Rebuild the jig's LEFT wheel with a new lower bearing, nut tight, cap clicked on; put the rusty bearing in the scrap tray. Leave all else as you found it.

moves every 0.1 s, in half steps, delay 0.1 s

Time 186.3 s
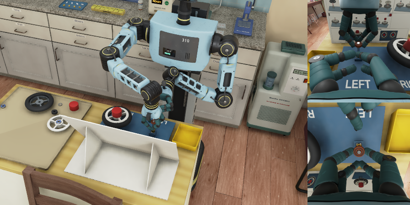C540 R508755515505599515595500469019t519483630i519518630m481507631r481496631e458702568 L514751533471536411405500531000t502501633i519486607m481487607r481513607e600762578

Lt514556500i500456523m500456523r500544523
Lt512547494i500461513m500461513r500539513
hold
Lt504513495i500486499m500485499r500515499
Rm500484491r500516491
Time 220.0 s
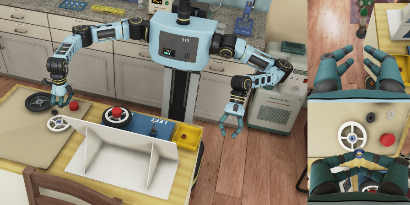C540 R407747535499600500531500595013t519486609i519516609m481506608r481495608e419698611 L589742492479576439405500532024t519520630i519479631m481480631r481520631e660713572

R644496478
R644498478
R644500478
R644500478
R647500478e526502441
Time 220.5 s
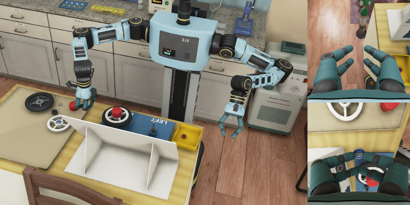C540 R436747531499600500531500595013t519486609i519516609m481506608r481495608e421699606 L589742492479576439405500532024t519520630i519479631m481480631r481520631e660713572

R644498478e530496439
R644498478e537498432
R643498479
R643498479
R643498479
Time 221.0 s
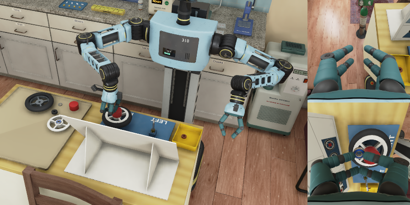C540 R464747526499600500531500595013t519486609i519515609m481506608r481495608e427699594 L589742492479576439405500532024t519520630i519479631m481480631r481520631e660714572

R643498479
R643500479
R643500479
R643502479
R641506480
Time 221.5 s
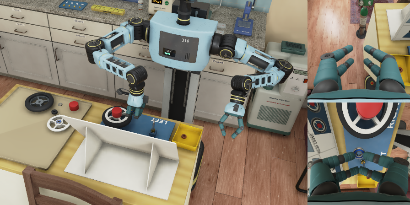C540 R493747521500600501531499595013t519486609i519515609m481506608r481495608e440700579 L589742492479576439405500531024t519520630i519479631m481480631r481520631e660714572

R629510483
R613512483
R585510489t500504498i500492494
R557508493
R531504497
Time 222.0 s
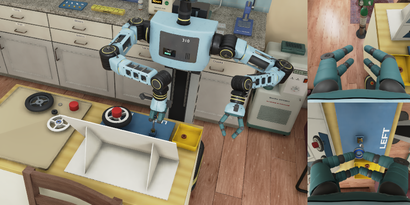C540 R516749517499600501531499595013t519486609i519515609m481506608r481495608e458700568 L589742492479576439405500531024t519520630i519479631m481480631r481520631e660713572

hold
hold
hold
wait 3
R495498503
hold
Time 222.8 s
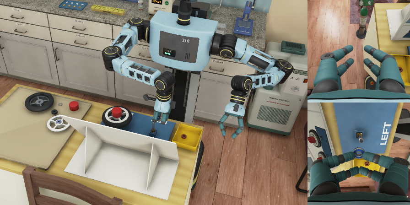C540 R519749516500600500531500595013t519486610i519515608m481506608r481495608e461700566 L589742492479576439405500532024t519520630i519479631m481480631r481520631e660714572

hold
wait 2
R498500504
R494502506
R492504510
R490506511
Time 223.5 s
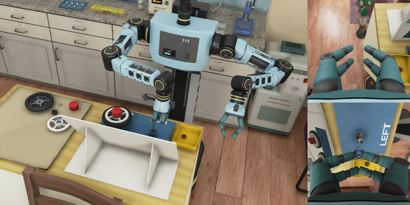C540 R518749517500600500531500595013t519486610i519515608m481506608r481495608e460700567 L589742492479576439405500532024t519520630i519479631m481480631r481520631e660714572

R489506509
R489506509
R489506509t500505497i500493496
R489506509
R489506509
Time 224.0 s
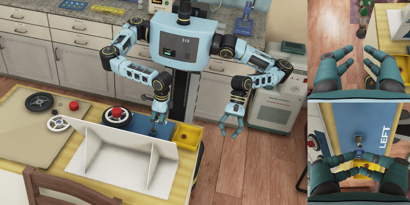C540 R516751518500600500531500595013t519486610i519515608m481506608r481495608e458701568 L589742492479576439405500532024t519520630i519479631m481480631r481520631e660714572

R489506509
R491508508
R493510507
R496512505
R498514504
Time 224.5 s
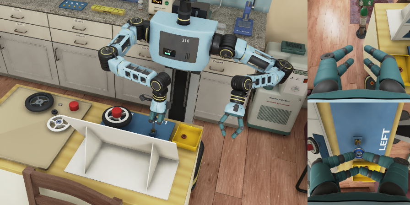C540 R514752519500600500531500595013t519486610i519515609m481506608r481495608e456702569 L589742492479576439405500532024t519520630i519479631m481480631r481520631e660714572

R499514503
R499514503
R499514503
R499514503
R499514503
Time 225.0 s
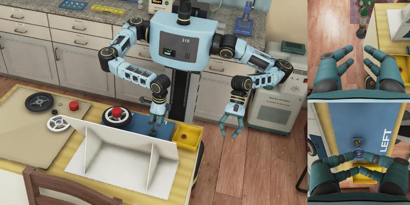C540 R514755519500600500531500595013t519486610i519515609m481506608r481495608e456703569 L589742492479576439405500532024t519520630i519479631m481480631r481520631e660714572

R499512503
R499496503
hold
R499492503
hold
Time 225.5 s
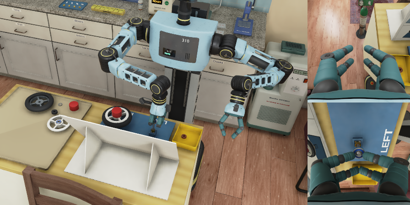C540 R514756519500600500531500595013t519486610i519515609m481506608r481495608e456704569 L589742492479576439405500532024t519520630i519479631m481480631r481520631e660714572

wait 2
R499498503t500504497i500495497m500497498r500503498
R499502503t500501499i500499499m500499499r500501499
R498506501t500501500i500499500m500499500r500501500
R497510499t500500501i500499500m500499500r500501500
R497514499t500500501i500499500m500499500r500501500
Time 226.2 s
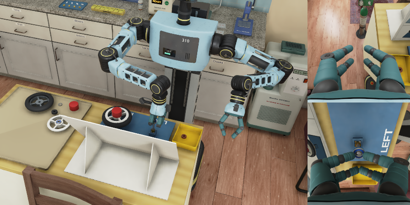C540 R514757519500600500531500595013t519486610i519515609m481507609r481494609e456704569 L589742492479576439405500532024t519520630i519479631m481480631r481520631e660714572

R496516498t500500499i500499500r500501499
R496518498t500500499i500499500m500499499
R496518498
R497516499
R498516501t500500501
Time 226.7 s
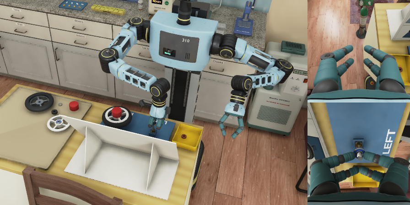C540 R514760518500600500531500595014t519486609i519516609m481507609r481494609e456705569 L589742492479576439405500532024t519520630i519479631m481480631r481520631e660713572

R498516501
R498516501i500498499
R498516501
R498516501
R499516503
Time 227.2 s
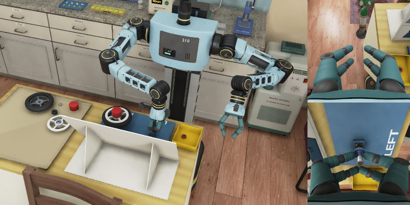C540 R514763518500600500531500595014t519486610i519516610m481507609r481494609e457707569 L589742492479576439405500532024t519520630i519479631m481480631r481520631e660713572

R499516503t500499500i500497498
R499516503
R498516501
R498516501
R498516501
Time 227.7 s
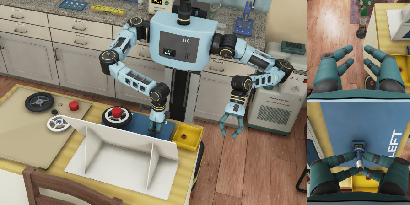C540 R514766518500600500531500595014t519485610i519515609m481507609r481494609e457708569 L589742492479576439405500532024t519520630i519479631m481480631r481520631e660713572

R498516501
R498516501
R498516501t500501500
R498518501t500501501
R498522501i500497500
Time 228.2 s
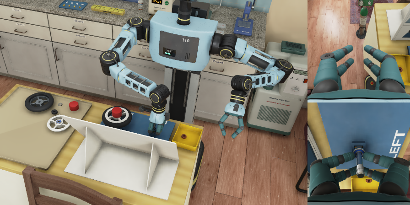C540 R514768518500600500531500595014t519486608i519516608m481507609r481494609e457709569 L589742492479576439405500532024t519520630i519479631m481480631r481520631e660713572

R498500501500500500500t500501500i500498500
Rt500502499i500496499m500496497r500504497
Rm500496498
hold
Rr500503498
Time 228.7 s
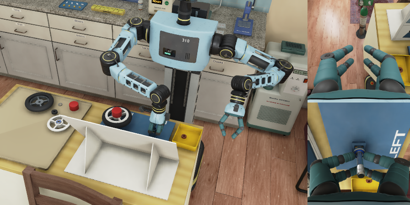C540 R514768518499600500531500595014t519486608i519516608m481507608r481494608e457709569 L589742492479576439405500532024t519520630i519479631m481480631r481520631e660713572

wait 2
Rt500503499i500495497m500496497r500505497
R498500501499500498500
Rt500501500i500498499m500498499r500502499
Rt500499500i500501500m500501500r500499500
Rt500497500i500503500m500503500r500497500
Rt500495500i500505500m500505500r500495500
R498500504t500489501i500511502m500516500r500483500
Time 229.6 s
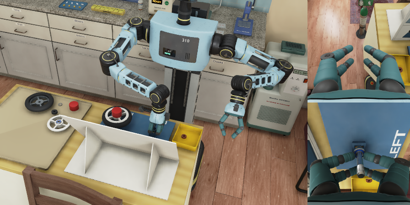C540 R514768518500600500531500595015t519485608i519516608m481508609r481493609e457709569 L589742492479576439405500532024t519520630i519479631m481480631r481520631e660713572

Rt500492500i500510502
Rt500495500i500505501
Rt500499500i500500499
R499492503i500499499
R499482503i500499500
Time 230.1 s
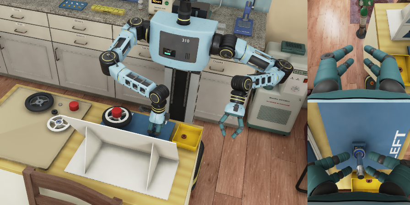C540 R514768518500600500531500595033t519476608i519525609m481523609r481477609e457709569 L589742492479576439405500532024t519520630i519479631m481480631r481520631e660714572

R499456503
R499432503
R499412503
R499402503
R499412503
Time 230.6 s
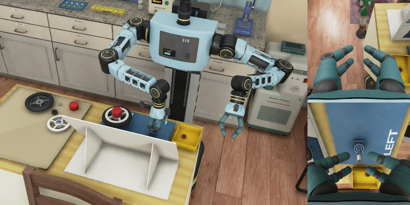C540 R514759518500600500531500595032t519476609i519524609m481524609r481476609e456705569 L589742492479576439405500532024t519520630i519479631m481480631r481520631e660714572

R498432504
R498460504
hold
R498492501
hold
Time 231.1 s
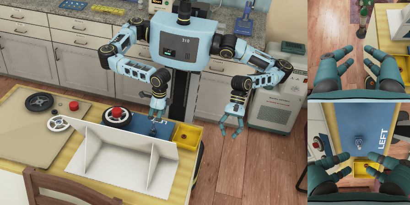C540 R514747518500600500531500595032t519476609i519524609m481524609r481476609e456700568 L589742492479576439405500532024t519520630i519479631m481480631r481520631e660714572

hold
R499498503
Rt500499501i500500501m500501501r500499501
Rt500493509i500507509m500507509r500493509
Rt500480519i500521519m500522519r500479519
Rt500467521i500535521m500535521r500465521
Rt500468513i500531514m500531514r500469514
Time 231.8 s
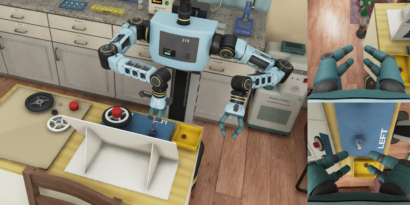C540 R514746518500600500531500595047t519468618i519531618m481531617r481469617e456699568 L589742492479576439405500532024t519520630i519479631m481480631r481520631e660714572

Rt500480505i500524505m500524505r500475505
Rt500490500
Rr500494500
hold
R495498503t500508500i500492500m500491500r500509500
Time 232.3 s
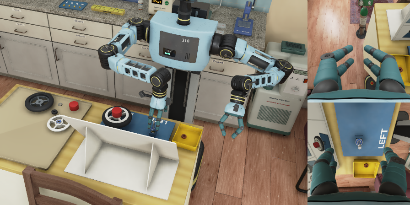C540 R514747518500600500531500595112t519435631i519566631m481566631r481434631e456699568 L589742492479576439405500532024t519520630i519479631m481480631r481520631e660714572

R487496506500502500500t500511500i500488500m500488500r500512500
R472494513500504500500t500511500m500488500r500511500
R449490520500508500500t500510499i500490499m500489499r500511499
R424486529500512500500t500511500i500490500m500489500r500511500
R398486536500516500500t500511500i500489500m500488500r500511500
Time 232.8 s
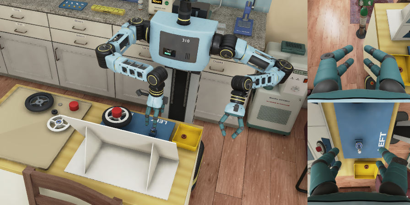C540 R509746520500600500533500594087t519449631i519552631m481551631r481448631e453699570 L589742492479576439405500532024t519520630i519479631m481480631r481520631e660714572

R380486542500518500500t500512500i500489500m500488500r500512500
R369490547502520499500t500511500i500489500m500488500r500512500
R366494549502520499500t500511500i500489500m500488500r500511500
R364498550502520499500t500512500i500489500m500488500r500512500
R363500549501520502500t500507500i500488500m500489500r500512500
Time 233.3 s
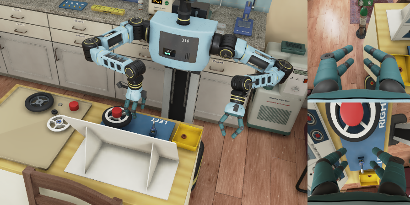C540 R486744528501600500545500589054t519466631i519537632m481534631r481465631e436699583 L589742492479576439405500532024t519520630i519479631m481480631r481520631e660714572

R363500549501520502500t500506500i500494500m500495500r500505500
R363500549501520502500i500494500m500496500r500505500
R364500550501522502500t500503499i500496499m500496499r500504499
R364500550501522502500t500501500i500498500m500498500r500502500
R364500550501522502500i500498500r500501500
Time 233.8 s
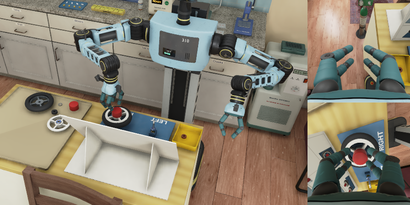C540 R458744537501600500557500582036t519475631i519527631m481525631r481474631e422699602 L589742492479576439405500532024t519520630i519479631m481480631r481520631e660714572

R365500548501520502500
R365498548500520500500
R365498548500520500500
R366498549501520502500
R366500549501520502500
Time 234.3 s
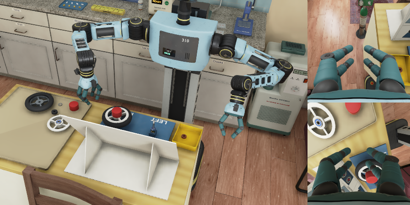C540 R431744546501600500568500573035t519474631i519526631m481525631r481474631e417698620 L589742492479576439405500532024t519520630i519479631m481480631r481520631e660714572

R366500549501520502500
R366500549501520502500
R366500549501522502500
R366500549501522502500
R365500548501520502500
